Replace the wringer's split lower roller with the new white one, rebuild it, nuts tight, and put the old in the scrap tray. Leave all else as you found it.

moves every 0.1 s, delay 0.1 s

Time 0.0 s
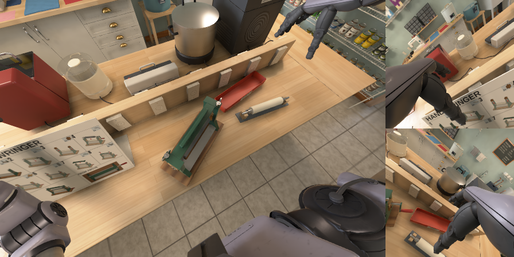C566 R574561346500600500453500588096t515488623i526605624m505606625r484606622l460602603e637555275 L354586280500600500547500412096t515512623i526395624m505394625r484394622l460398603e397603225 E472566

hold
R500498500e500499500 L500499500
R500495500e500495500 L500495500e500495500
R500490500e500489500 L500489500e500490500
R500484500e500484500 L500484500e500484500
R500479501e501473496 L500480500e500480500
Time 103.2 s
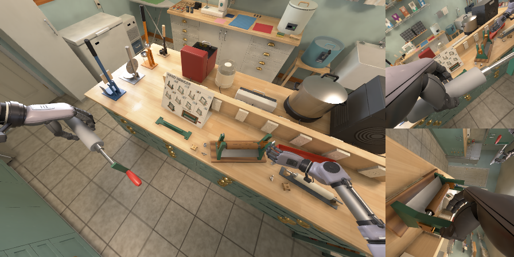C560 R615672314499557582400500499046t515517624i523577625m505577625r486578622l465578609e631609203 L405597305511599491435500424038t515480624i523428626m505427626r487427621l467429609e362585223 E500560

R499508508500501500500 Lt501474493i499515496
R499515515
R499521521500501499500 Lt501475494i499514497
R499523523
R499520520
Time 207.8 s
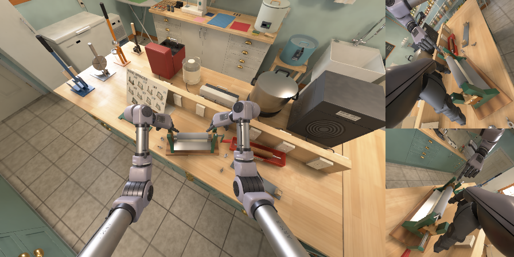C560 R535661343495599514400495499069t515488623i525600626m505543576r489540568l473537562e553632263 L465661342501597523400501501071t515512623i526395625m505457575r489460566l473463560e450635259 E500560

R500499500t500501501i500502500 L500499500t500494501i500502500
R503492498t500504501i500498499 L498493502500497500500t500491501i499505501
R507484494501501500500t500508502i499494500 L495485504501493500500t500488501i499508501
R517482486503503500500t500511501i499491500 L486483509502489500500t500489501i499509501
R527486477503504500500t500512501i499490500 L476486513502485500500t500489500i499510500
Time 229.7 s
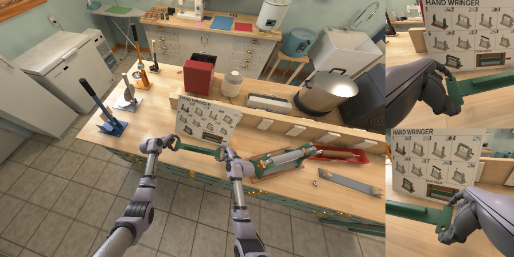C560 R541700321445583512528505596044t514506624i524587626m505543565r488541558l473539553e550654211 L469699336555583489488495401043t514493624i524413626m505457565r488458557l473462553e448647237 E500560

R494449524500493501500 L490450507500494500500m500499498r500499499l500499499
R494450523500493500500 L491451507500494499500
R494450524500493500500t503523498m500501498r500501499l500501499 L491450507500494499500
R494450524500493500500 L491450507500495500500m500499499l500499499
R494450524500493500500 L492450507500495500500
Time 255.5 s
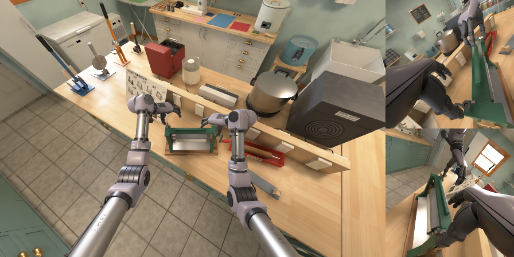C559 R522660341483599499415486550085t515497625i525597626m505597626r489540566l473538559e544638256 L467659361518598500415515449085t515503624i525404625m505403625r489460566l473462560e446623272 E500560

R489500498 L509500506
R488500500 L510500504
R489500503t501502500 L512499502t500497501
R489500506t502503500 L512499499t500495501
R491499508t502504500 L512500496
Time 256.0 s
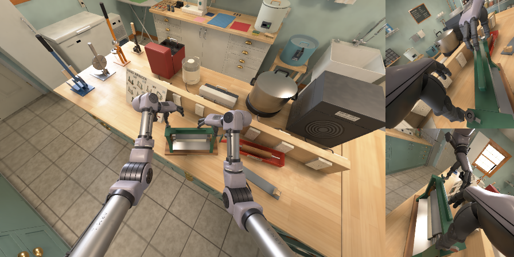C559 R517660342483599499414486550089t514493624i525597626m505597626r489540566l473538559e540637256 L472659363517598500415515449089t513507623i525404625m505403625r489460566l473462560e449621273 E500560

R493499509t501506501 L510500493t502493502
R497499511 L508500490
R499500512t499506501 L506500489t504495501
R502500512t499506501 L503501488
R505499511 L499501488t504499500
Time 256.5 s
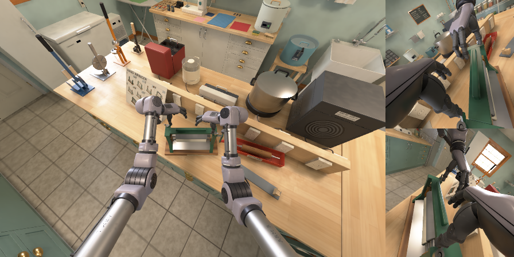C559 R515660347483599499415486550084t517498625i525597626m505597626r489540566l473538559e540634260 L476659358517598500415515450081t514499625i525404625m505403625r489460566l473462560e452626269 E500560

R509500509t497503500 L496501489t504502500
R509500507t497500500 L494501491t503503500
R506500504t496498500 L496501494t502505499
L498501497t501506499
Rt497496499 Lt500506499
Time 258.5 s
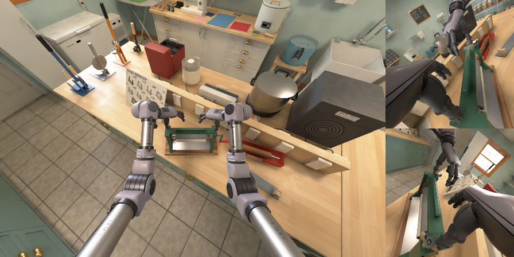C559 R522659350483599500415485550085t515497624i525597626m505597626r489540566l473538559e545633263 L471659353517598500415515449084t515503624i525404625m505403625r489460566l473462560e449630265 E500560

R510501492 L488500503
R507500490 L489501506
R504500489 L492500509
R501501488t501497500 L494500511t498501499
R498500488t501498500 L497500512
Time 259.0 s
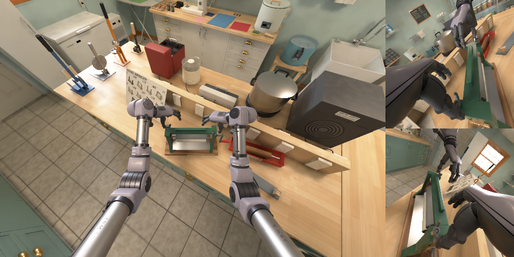C559 R525660344483599500414486550088t514494624i525597626m505597626r489540566l473538559e547636259 L466660357517598500415515449088t516506624i525404625m505403625r489460566l473462560e445627268 E500560

R495500489 L500499512t498499500
R492500491t502501501 L504500510t498498500
R490500494 L507500510t498496501
R488500496t503503501 L510500508t498495501
R488500499t503504501 L511500505t498494501
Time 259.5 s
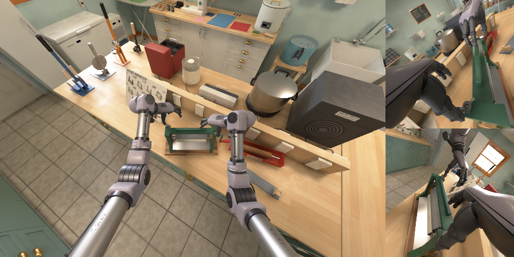C559 R521660341483599500414486550090t514492624i525597626m505597626r489540566l473538559e543638255 L469660362517598500415515449089t514507624i525404625m505403625r489460566l473462560e447622273 E500560

R488501502t503505501 L512500502
R489500505t503505501 L512500500t500493501
R491500508t502506501 L512500497
R492500510 L510500493t503494501
R496500511t500506501 L508500490
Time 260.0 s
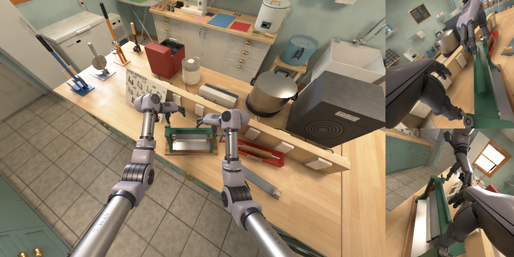C559 R516660343483599499415486550087t518495624i525597626m505597626r489540566l473538559e539636257 L474659361517598500415515449084t512503624i525404625m505403625r489460566l473462560e450623272 E500560

R499499512t499506500 L506500489t504496501
R503499512t498505500 L503501489t504498501
R505499512t497504500 L499501488t505500501
R508500509t496501500 L496501488t504502500
R510501507t495500500 L494501490t504504500
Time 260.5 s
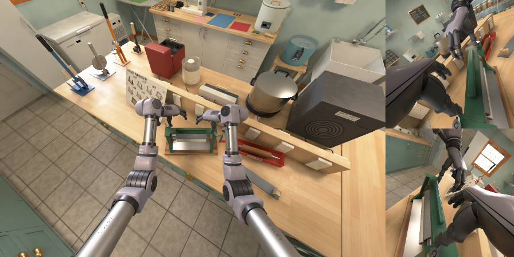C559 R517660349483599499415486550081t518501625i525597626m505597626r489540566l473538559e541633262 L475660355517598500415515450079t515498625i525404625m505403625r489460566l473462560e452628267 E500560

R512501504t495498500 L491500492t503505499
R512501501t495497500 L489500495t502506499
R512500497t496495499 L488501498t500506499
R511500495t498494499 L488501501t499507499
R509501492 L488500503t498507499
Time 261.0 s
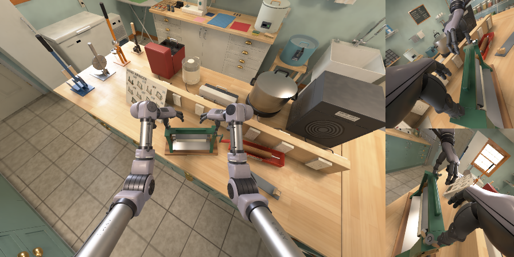C559 R523660349483599500415486550081t513501625i525597626m505597626r489540566l473538559e546633262 L470660353517598500415515449083t518501625i525404625m505403625r489460566l473462560e448630265 E500560

R507501490t500493499 L489500506t497506498
R504501488 L492500509
R502501488t502494499 L494500511t496503499
R498500488 L498499512t496501499
R495500489t503496499 L501499512t496499500
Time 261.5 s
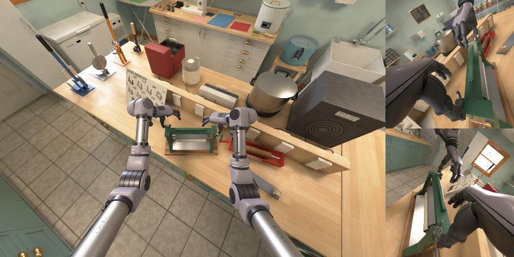C559 R525660343483599500414486550087t512495624i525597626m505597626r489540566l473538559e547637257 L466660358517598500415515449089t516508623i525404625m505403625r489460566l473462560e445626269 E500560

R492500491t504498499 L504500511
R490500493 L507500510t497497501
R488500496t504502500 L509500508t497495501
R487500499t503503501 L511500505t498494501
R488500503t503503501 L512500503t499493501
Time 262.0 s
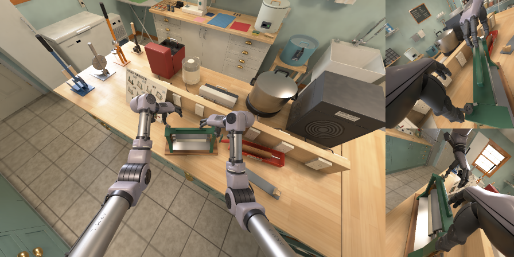C559 R519660340483599500414486550089t515493623i525597626m505597626r489540566l473538559e542638255 L470660362517598500415515449089t513508623i525404625m505403625r489460566l473462560e447622273 E500560

R489500505t503504501 L513499500t500493501
R491500508t502505502 L512500496t501493501
R493500510t501506502 L510501493t503494502
R496500511 L508501491
R499499512t499507501 L506500489t504496501
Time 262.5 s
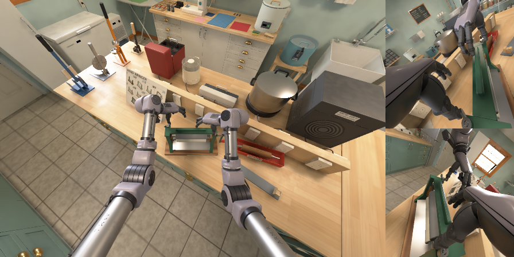C559 R515660344483599499415486550088t518494624i525597626m505597626r489540566l473538559e539635258 L475660360517598500415515449083t512502625i525404625m505403625r489460566l473462560e451624271 E500560

R502500512t497506501 L503501487t505498501
R506500512 L500501488
R508500509t496503500 L496501489t505502500
R510500507t495501499 L493500490t504503499
R511500504t495499499 L490500492t503505499
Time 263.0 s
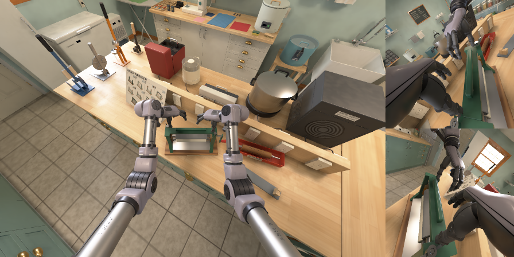C559 R518660350483599499415486550080t517502625i525597626m505597626r489540566l473538559e542632262 L475660355517598500415515449079t517497626i525404625m505403625r489460566l473462560e451629266 E500560

R512500501t496496499 L489501494t501506499
R512501498t497495499 L488501498t500507499
R511501495t498494499 L488500501t499507499
R510501492t498493499 L488500504t498507498
R507501489t499493499 L490500506t497507498
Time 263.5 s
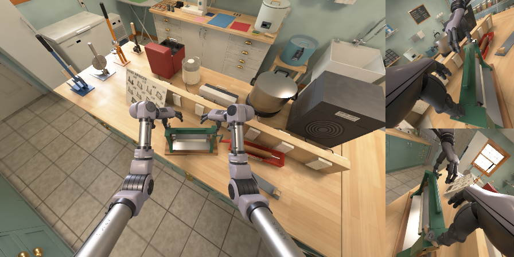C559 R524660348483599500415485550082t513500625i525597626m505597626r489540566l473538559e546634261 L469660354517598500415515449084t518503625i525404625m505403625r489460566l473462560e447630265 E500560

R504501488t500493499 L492500509t496505499
R501500488t501494499 L494500511
R498500489t502495499 L497500512t496501500
R495500489t503496499 L501499512t496499500
R492500490t504498500 L504500511t496498500
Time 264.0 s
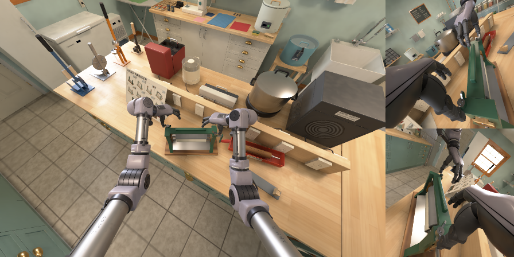C559 R524660342483599500414486550089t512493623i525597626m505597626r489540566l473538559e546638256 L466660359518598500415515449090t516508624i525404625m505403625r489460566l473462560e445625270 E500560

R490500493t505500500 L507500510t497496500
R488500496t504502501 L510500508
R489500499t504504501 L510499506t499494501
R493500500t503505501 L506499503t499494501
Rt503506501 Lt500494501
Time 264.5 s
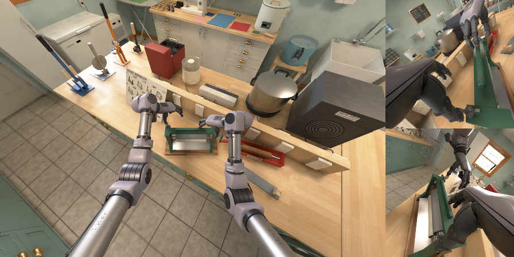C559 R519660340483599500414486550090t515492623i525597626m505597626r489540566l473538559e542638255 L470660363517598500415515449089t513507623i525404625m505403625r489460566l473462560e447621273 E500560

Rt502506501 Lt501493501
Rt502506501 Lt502492502
Rt501506501
Lt503493502
Rt500506502
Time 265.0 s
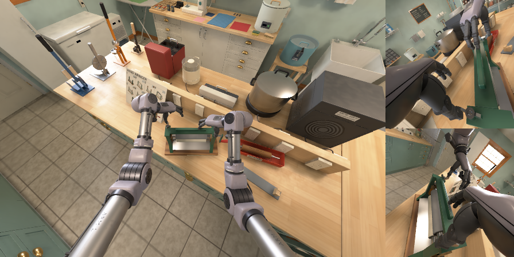C559 R519660340483599499414486550087t516495624i525597626m505597626r489540566l473538559e542638255 L470660363517599500415515449085t514503625i525404625m505403625r489460566l473462560e447621273 E500560

hold
R498500501 L503500500t503495501
R496500502 L504500500
R495500502 L505501500
R495500502t500505500 L506501500
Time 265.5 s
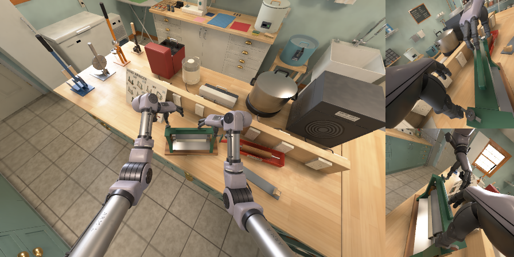C559 R518660341483599499414486550086t516496625i525597626m505597626r489540566l473538559e541638255 L471660363517599500415515449085t514503625i525404625m505403625r489460566l473462560e448621273 E500560

R496500503 L506500499
R496500503t500506500 L506500498
Rt499507501 Lt503494501
Rt499509501 Lt504494501
Lt505493501
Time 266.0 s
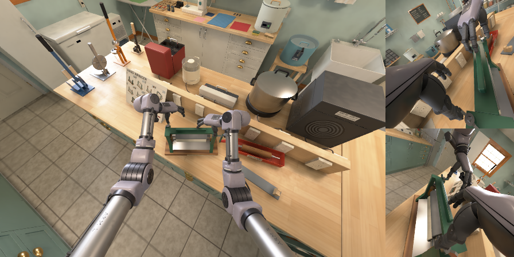C559 R517661341483599499415486550089t516494624i525597626m505597626r489540566l473538559e540637256 L472660362517599500415515450087t513505624i525404625m505403625r489460566l473462560e449621273 E500560

Rt499510502
Rt499510502 Lt506492501
R498499501t499511502
R498500502 L503500499
R497500503 L504500499t507492501
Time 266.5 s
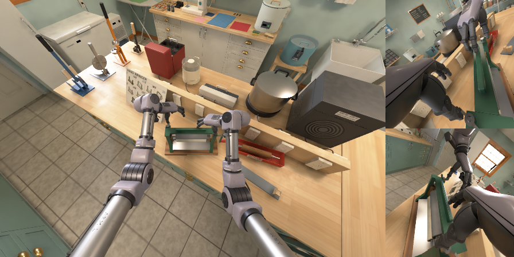C559 R517661342483599499415486550087t515495624i525597626m505597626r489540566l473538559e540637256 L473660362517599500415515450086t513505624i525404625m505403625r489460566l473462560e449621273 E500560

Rt500511501 L505500499t507491501
Rt499512501
L503500499t508490502
Rt499513502
Rt499514502
R498499503 Lt509490502
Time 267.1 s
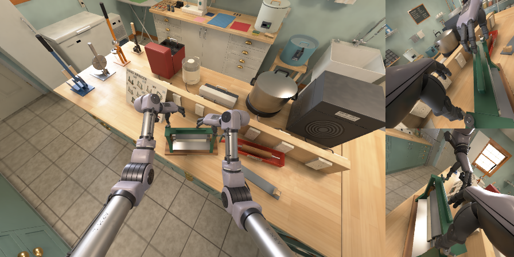C559 R516661342483599499415486550088t515494624i525597626m505597626r489540566l473538559e539637256 L473660362517599500415515450086t513505624i525404625m505403625r489460566l473462560e449622273 E500560

R497499504 Lt509489502
Rt499515502
Lt509489502
Lt509489502
Rt498517502
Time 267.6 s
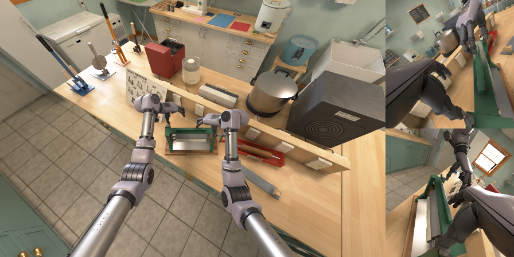C559 R516661342484599499415486550088t516494624i525597626m505597626r489540566l473538559e539637256 L473660362517599500415515450086t514504624i525404625m505403625r489460566l473462560e449621273 E500560

Lt510488502
R500499500t498518502 L501500500
R501499497 L498499502
R502496496 L497497503
R502493496t499515501 L497494502
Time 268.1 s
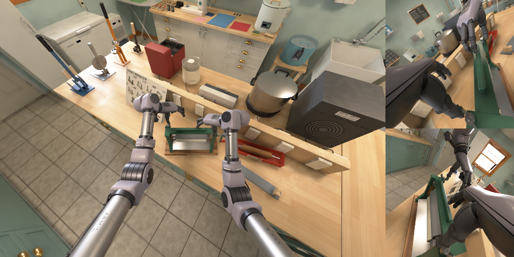C559 R517660341483599499415486550083t514499625i525597626m505597626r489540566l473538559e540637255 L472660363517599500415515450083t518501625i525404625m505403625r489460566l473462560e448620274 E500560

R502487498 L498488502t505493501
R503482498t499508500 L497483501t503496500
R508479495t498503500 L493480496t502499500
R514480488t500492499 L486479489t496505499
R520476483t501487499 L479476483t494508499
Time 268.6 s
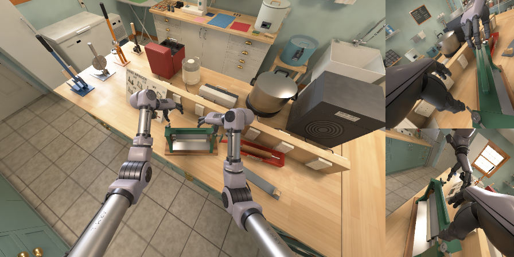C559 R520651338483599500415485550073t514509626i525597626m505597626r489540566l473538559e541638255 L468651361517598501415515449077t521495626i525404625m505403625r489460566l473462560e446622273 E500560

R524471481t501488499 L475472481t494508499
R523473482t501492499 L477473482t496505499
R518481486 L483480486
R510489492 L490489492
hold
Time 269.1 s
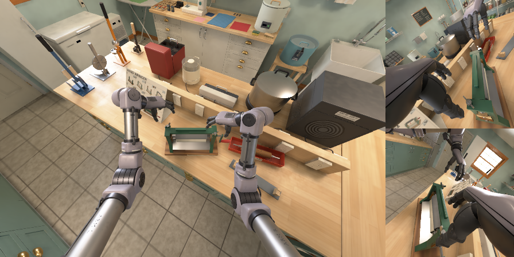C559 R530640330483599500415485550085t515497624i525597626m505597626r489540566l473538559e551640254 L459640354517599501415515449085t515503625i525404625m505403625r489460566l473462560e439625270 E500560

hold
hold
hold
hold
hold
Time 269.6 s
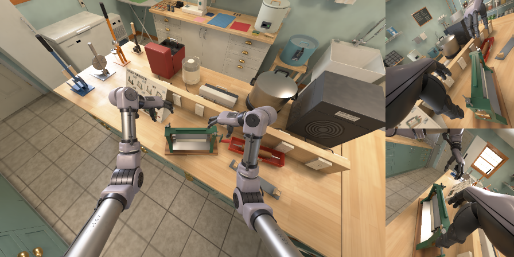C559 R530640330483599500415486550086t515497624i525597626m505597626r489540566l473538559e551639254 L458639353517598500415515449085t515503624i525404625m505403625r489460566l473462560e439625270 E500560

hold
hold
hold
hold
hold
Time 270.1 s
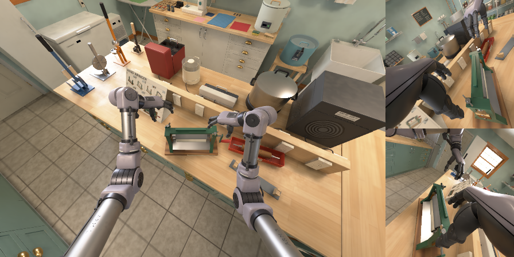C559 R530640330483599500415486550086t515497624i525597626m505597626r489540566l473538559e551639255 L458639353517598500415515449085t515503624i525404625m505403625r489460566l473462560e439625270 E500560

done
